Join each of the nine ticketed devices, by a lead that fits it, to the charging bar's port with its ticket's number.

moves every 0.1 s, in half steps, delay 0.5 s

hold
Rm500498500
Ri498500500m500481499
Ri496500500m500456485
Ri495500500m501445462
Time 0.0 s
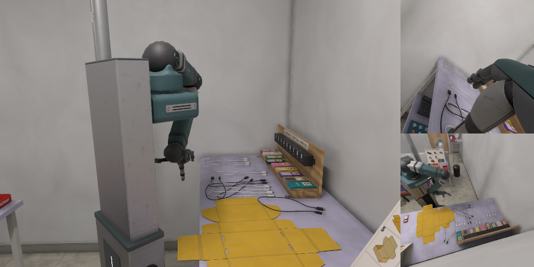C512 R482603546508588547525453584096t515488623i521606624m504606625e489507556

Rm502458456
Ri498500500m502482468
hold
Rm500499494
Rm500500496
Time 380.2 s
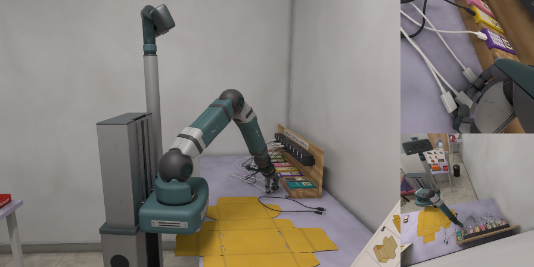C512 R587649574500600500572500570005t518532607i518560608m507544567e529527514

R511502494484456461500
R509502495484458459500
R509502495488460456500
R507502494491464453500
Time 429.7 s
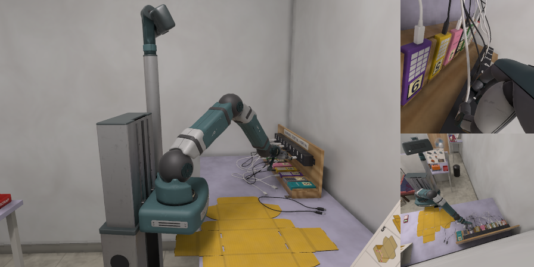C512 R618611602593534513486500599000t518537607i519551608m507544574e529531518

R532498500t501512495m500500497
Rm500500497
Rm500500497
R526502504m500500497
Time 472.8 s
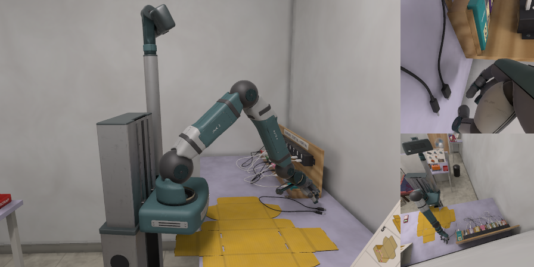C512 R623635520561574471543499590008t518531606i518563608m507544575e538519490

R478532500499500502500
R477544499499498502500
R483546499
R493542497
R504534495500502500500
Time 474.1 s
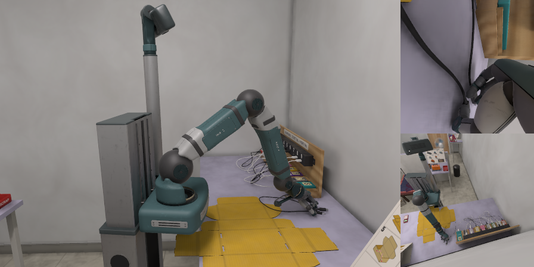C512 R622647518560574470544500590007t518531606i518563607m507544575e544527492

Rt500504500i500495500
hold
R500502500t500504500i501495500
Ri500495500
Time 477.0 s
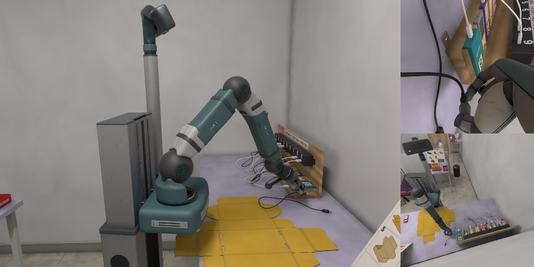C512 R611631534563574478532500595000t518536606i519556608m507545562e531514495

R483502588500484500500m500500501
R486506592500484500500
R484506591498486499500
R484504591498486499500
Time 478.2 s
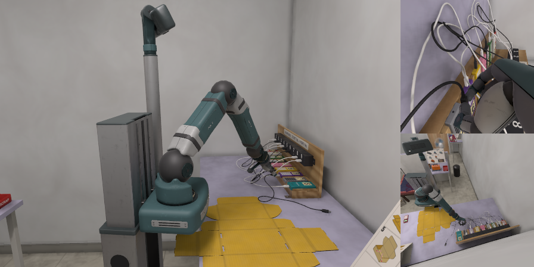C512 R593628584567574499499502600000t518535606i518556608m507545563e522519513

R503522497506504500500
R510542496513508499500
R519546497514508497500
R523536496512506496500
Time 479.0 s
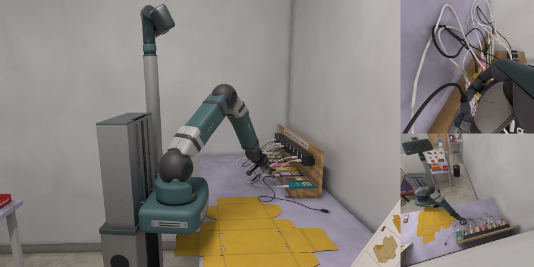C512 R593632586568573502501497600000t518535606i519556608m507545563e524523516

hold
R500500500500500500500
R502500501
R506500500503500499500
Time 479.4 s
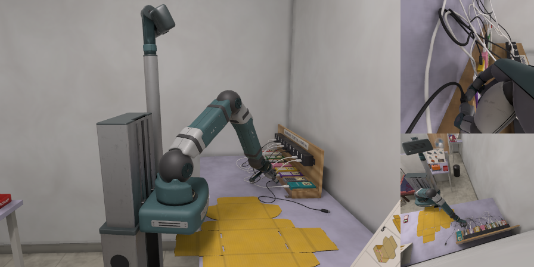C512 R598638586569572503505492600000t518535606i519556608m507545563e527528517

R513500501503502497500
R517500501503502497500
R515500500
R509500499
hold
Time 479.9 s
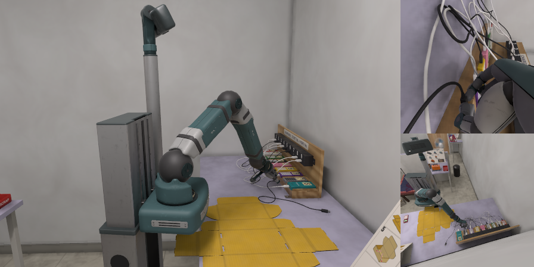C512 R599638586569572502505492600000t518535606i519556608m507545563e528529517

Rt501511494i502489493
Rt501509496i501490495
hold
hold
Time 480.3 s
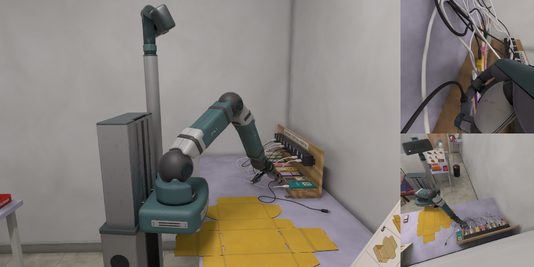C512 R602638586570571503506490599000t518536606i519556608m507545563e529530517

Ri502490494
hold
Rt501510495
R503500499
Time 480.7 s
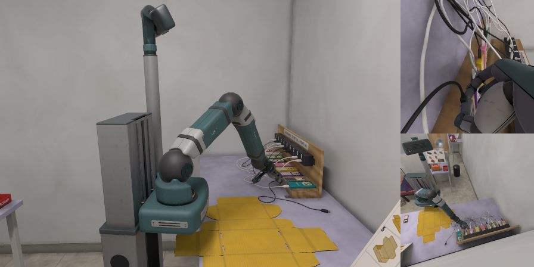C512 R602638586570571503506490599000t518536606i520556608m507545563e529530517

R509500499500502500500
R511498500t501511495i502489494
R513500501t502513493i503487492
R511500500t502515492i503486491
Rt502517491i504484490
Rt502518489i504483488
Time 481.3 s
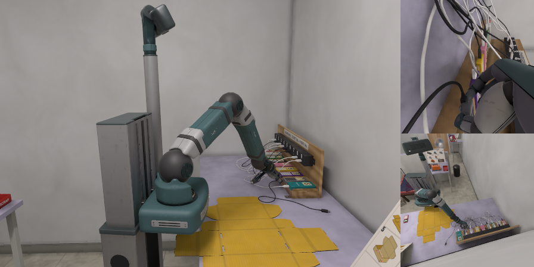C512 R602638586570571503506490599000t517535606i518556609m507545563e529530517

Rt502520488i504481486
R504502500
Rt502519489i504482487
R503500499t501511493i502490492m500499504
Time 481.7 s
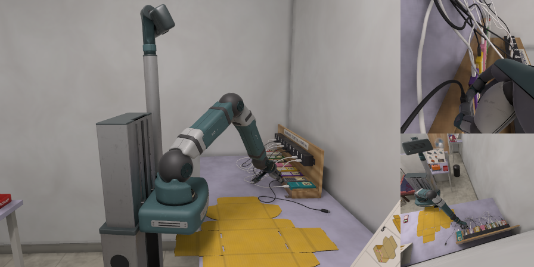C512 R604637586570571502507490599000t518535606i518556609m507545563e530531517

R500500500t500501498i500501497m500499508
Rt499495501i499507499m499500508
R496500498499498497500t499494501i498508500m499500506
R489502500496492490500t499494502i498507501m500500505
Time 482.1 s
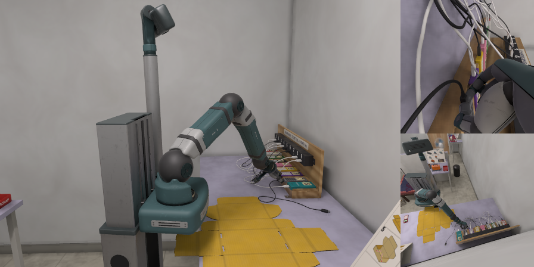C512 R604637586571571502507490599000t518536606i519556609m507545563e530531517

R478504500493486480500t500498500i499502500m500500502
R468506498492482473500m500500502
R467506497491480470500
R473504498492484473500i500499500
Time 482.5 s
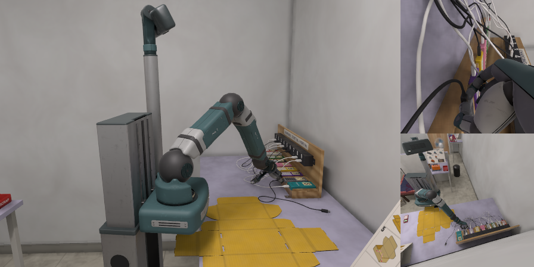C512 R604637586570571502507490599001t518535605i519558607m506544570e530531517

R483502499494490482500
R492502499497494492500
R498502499499498497500
hold
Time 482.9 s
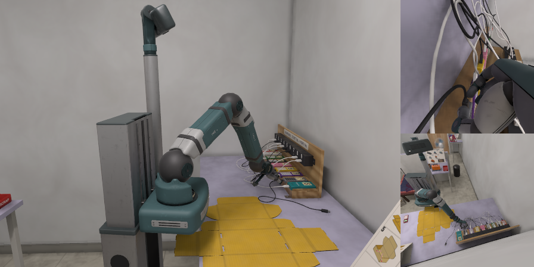C512 R600638586579561506497494600009t518530606i518564608m506544574e529531518

hold
Rt500505500i501495500
hold
Ri501495500
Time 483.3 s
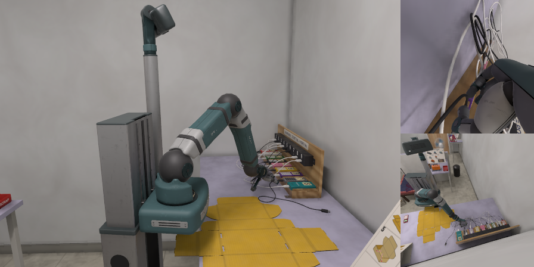C512 R596638586586550511487500599009t518530606i518564608m506544574e528531520

Ri500495500
Rt500501500i500495500
Rt500501500i500495500
Rt500502500i501495500
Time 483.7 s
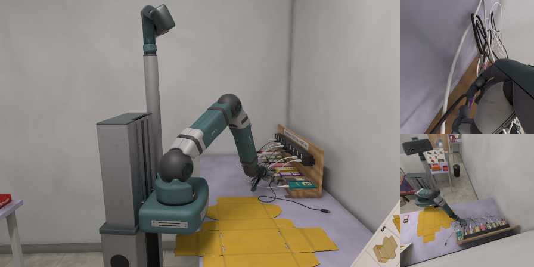C512 R596638586586550511487500599005t518532606i518561608m506544574e528532520

Rt500503500i501495499
Rt500503500i501495499
Rt500504500i501495499
Rt500505499
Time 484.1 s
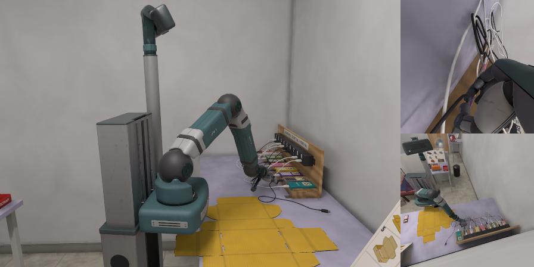C512 R596638586586550511487500599000t518536606i519556608m506544574e528532520

Rt500502498i500497498
Rt501511494i502490493m500500497
Rt502517488i503484487
R503500499t503520486i505482485m500500497
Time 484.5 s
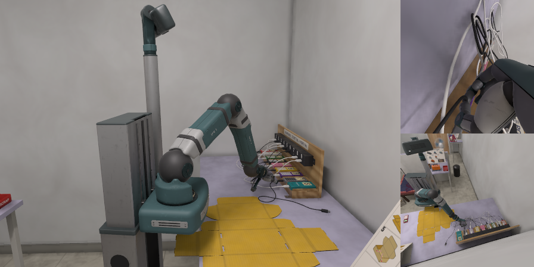C512 R596638586586550511487500599000t518537607i519552609m506544574e528532520

R509500499500502500500m500500497
R515500500t502519488i504482486m500500497
R520498499500502500500m500500497
R523498501500502500500m500500497
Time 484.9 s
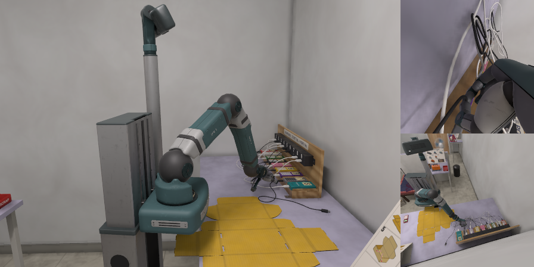C512 R596638586586550511487500599000t518538607i519551608m506544573e528531520

R525498502500504500500m500500497
R530498501m500500497
R532498500m500500497
R532498500503504499500i504483489m500500497
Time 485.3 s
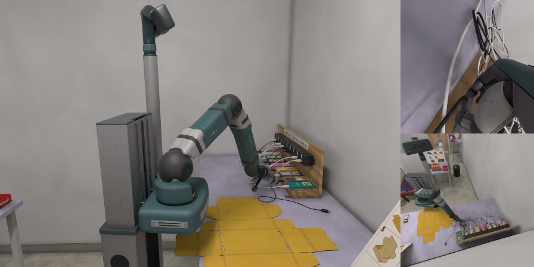C512 R598638586586550510488500599000t518539605i519550607m506544569e528532520

R530498501m500501498
R529498503m500501498
Rt502517491
R528498505
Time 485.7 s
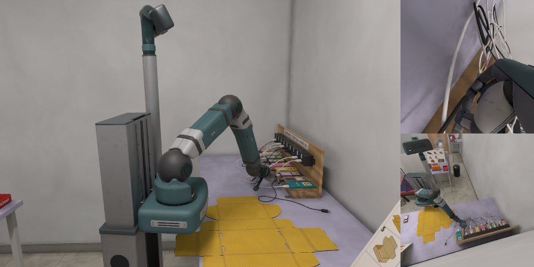C512 R600638586586550509489501599000t519540604i520550606m506544566e529533519

Rt501516492i503483491
R524500505t500509497i501491497m500500502
R519500506t499497502i499504502m500498505
R515500506500500500500t498489505i497511504m500499510
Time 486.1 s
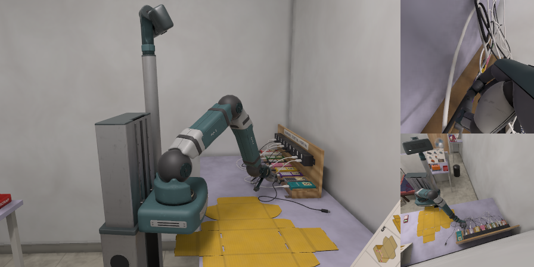C512 R601638585586550508490500600000t519540603i520551604m506545563e530533519

R511500505t498487506i497513505
R507498505t498486507i497513507m500500503
R500496506t499493502i497512507m500500502
R498486506501500503500t500499499i497511507m500500502
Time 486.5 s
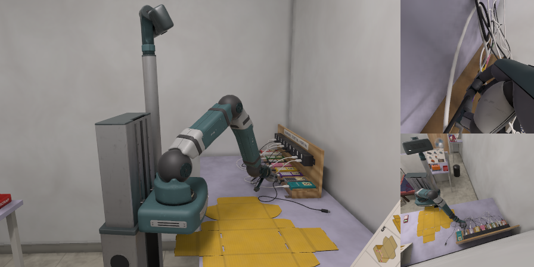C512 R601638585586550508490500600000t520541602i521553604m506545563e530533519

R491474505500500506500t500502498i497509506
R476460505499502519500i499501502
R464452505499506528500i501495498m500500501
R466458503499506528500i501494497
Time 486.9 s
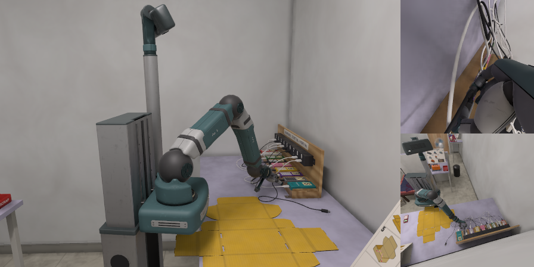C512 R601638584586550508490500600009t518528608i519561604m506544572e530533519

R478472502498506521500
R489486500
R499496497i500499500
hold
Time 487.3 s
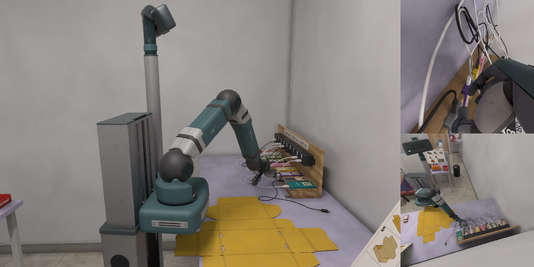C512 R597632586582557507491500600013t517529606i516570610m506544574e527527517

hold
R493482484499502502500t500498500i500502500
R488462465499504502500
R490442440499506502500t500498500
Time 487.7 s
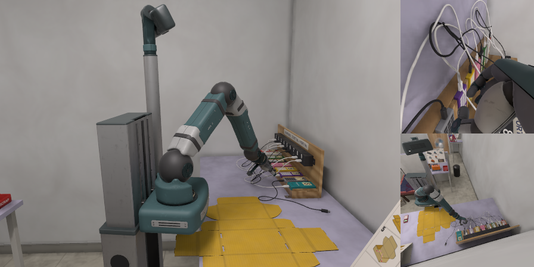C512 R592627586574567505494500600010t517529606i517565608m506544574e522520514

R498436421499510502500
R521452411500516504500
R546478409500520504500
R569508416500522504500
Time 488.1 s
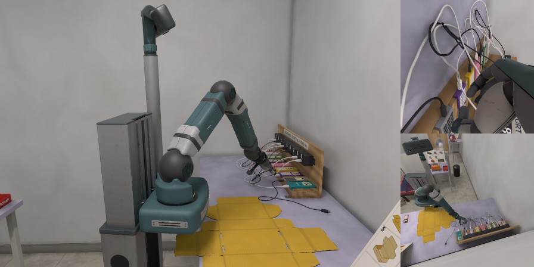C512 R592625584574567504495500600011t517529606i517566608m506544574e521519513

R581532425500524504500
R585544429500522504500
R583544430500522504500
R580544427500522504500
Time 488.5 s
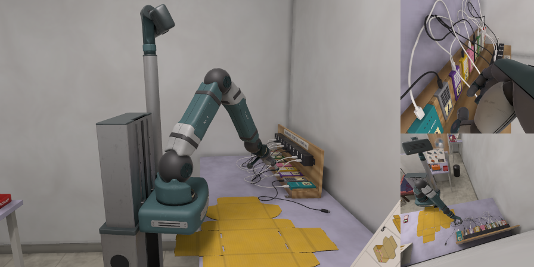C512 R593614567573569497504499600013t517528606i517567608m506544574e516508502

R579544424501520503500
R574544425501520503500
R568542424501520503500
R552534437501516503500
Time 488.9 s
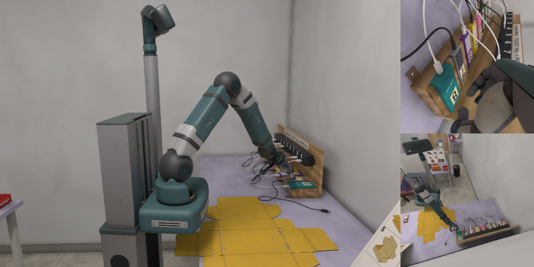C512 R610621551569571486521500598013t517528606i517567608m506544574e524511498

R533524455499510502500
R517510475
R506502492500502500500
hold
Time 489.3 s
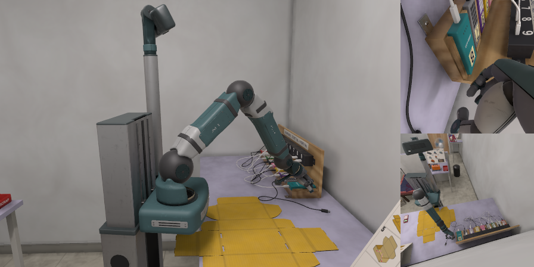C512 R626631535563574476536500593013t517528606i517567608m506544574e535519495

hold
R499514487499500497500
R498530473496500494500
R497542471497500492500
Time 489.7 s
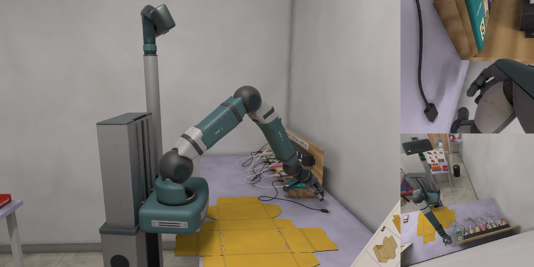C512 R632635527561574472542500591013t517528606i517567608m506544574e541523492

R497548475499500493500
R498544484
R500534494498500499500
R501520498
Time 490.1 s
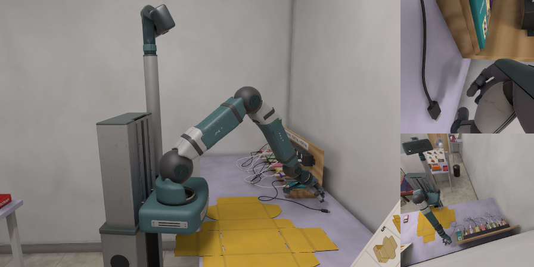C512 R632637525561574471542500591013t517528606i517567608m506544574e541524492

hold
hold
hold
Rt500505500i500495500
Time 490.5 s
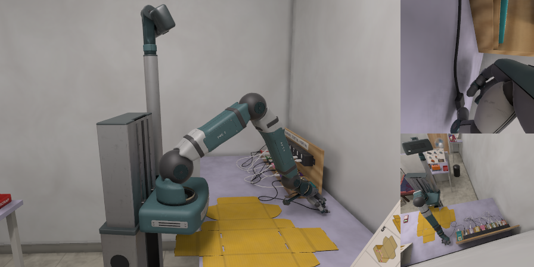C512 R631646521564571470542500591013t517528606i517567608m506544574e546530492

R498500499
Ri501495500
Ri501495500
Ri500495500
Rt500500499i500497498
Rt501508495i502491494m500500497
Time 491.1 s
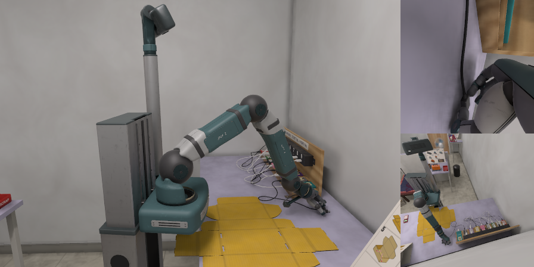C512 R631647521564571470542500591012t517528606i517566608m506544574e547531492

Rt502516491i503485490
Rt502513494i503488493m500500497
Rt501509496i500491495m500500497
Rt501510495i499489494m500500497
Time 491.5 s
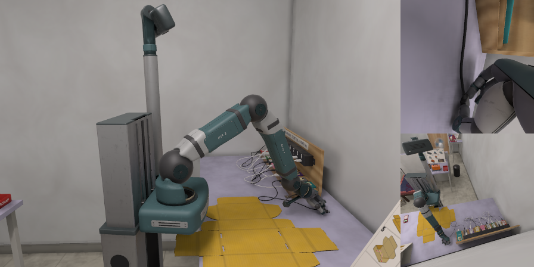C512 R631647521564571470542500591006t517532606i518561608m506544574e547531492

Rt501512494i500487493m500500497
Rt501510495i501489494m500500497
R497490501t502513493i502486492m500500497
R489468506500498500500t501509495i502489494m500500497
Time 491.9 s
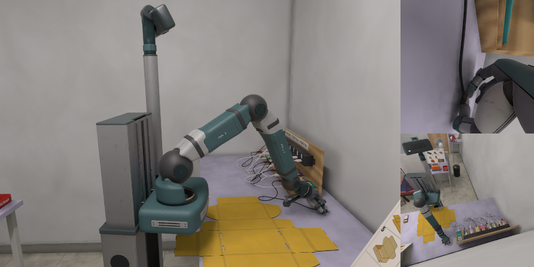C512 R631647521564570470542500591004t518533605i522560607m506544571e547531492

R479448515500496500500t500505496i501493496m500500497
R469436524500494500500m500500497
R461438538500490500500m500501498
R455450551500488500500t500505497
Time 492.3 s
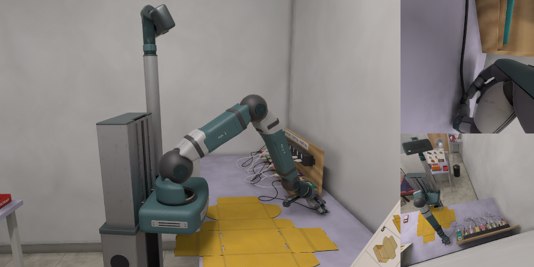C512 R631647521564571470542500591005t518533606i518561608m506544568e547531492

R452460560500486500500
R451464562500486500500
R449462561500486500500
R445462560500486500500
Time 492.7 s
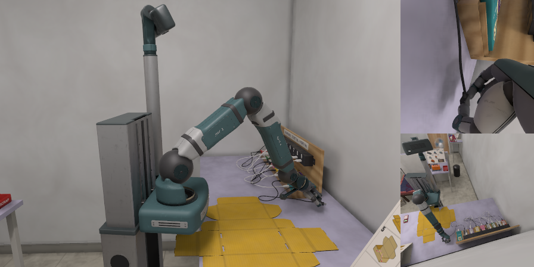C512 R627638524565571472539500592005t518533606i518561607m506544564e541523492

R443462559500486500500
R442464558500486500500
R449464561499486502500
R467466569499486502500
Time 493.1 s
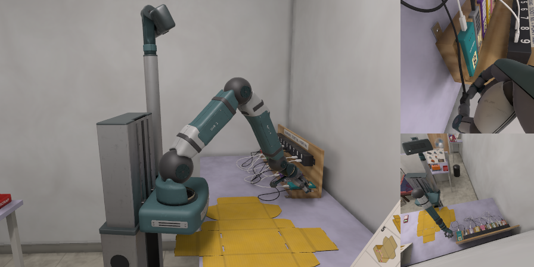C512 R617628536568570478530500595005t518533606i518561607m506545563e532515495

R485468578500486500500
R494472582500488500500
R497472585502488501500
R497472587502490501500
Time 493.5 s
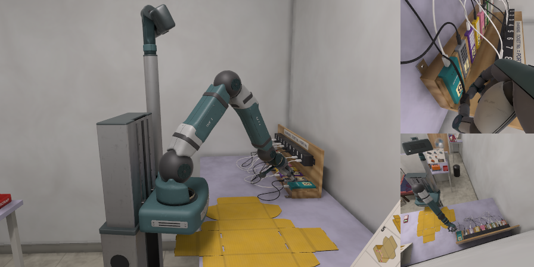C512 R605620549570570486519500598005t518533606i518561607m506545563e523509497

R497474585500490500500
R495474586500488500500
R490474587500488500500
R487474585500490500500t500507496i502491495
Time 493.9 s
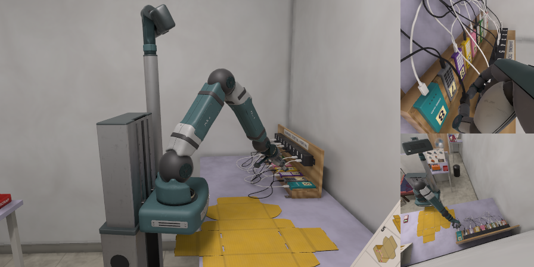C512 R601613564570571493510501600005t519533606i518561607m506545563e519508500

R496478583500490500500t499505497i501493496
R512484581500492500500
R531492578498494499500t500506497i502492496
R545498575496496500500t500508496i502490495
